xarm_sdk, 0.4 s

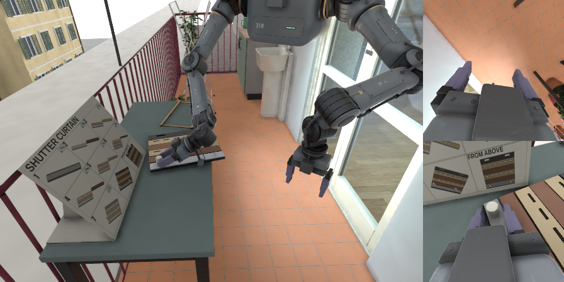R 602 -197 41, 54 -67 -51, -78 -63 0, 46. L 470 330 98, 0 0 -100, 0 -100 0, 94. Base. Camera 1091 464 639, -65 -53 -54, -62 79 -3
right.set_servo_cartesian([601.7, -197.4, 41.4, -179.8, -59.0, -51.1])
right.set_gripper_position(413)
left.set_servo_cartesian([470.3, 330.2, 97.9, -180.0, 0.0, 0.0])
left.set_gripper_position(850)
base.move(0.0, 0.0, 0.0)

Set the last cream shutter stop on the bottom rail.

right.set_servo_cartesian([598.0, -198.4, 61.9, -180.2, -58.6, -50.8])
left.set_servo_cartesian([470.3, 330.2, 97.8, -180.0, 0.0, 0.0])
base.move(-0.1, 0.1, 0.0)
